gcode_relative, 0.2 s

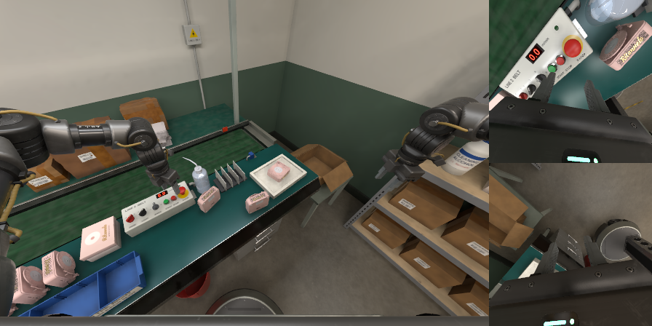R 514 -538 242, 0 0 -100, -100 -4 0, 50. L 536 313 168, 0 0 -100, -36 -93 0, 56. Base. Head 0 46. Camera 131 0 744, 70 0 -72, 0 -100 0

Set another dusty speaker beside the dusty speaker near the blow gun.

T2 G91 G1 X8.2 Y-45.2 Z-14.2 A0.0 B0.2 C-5.3 S56.1
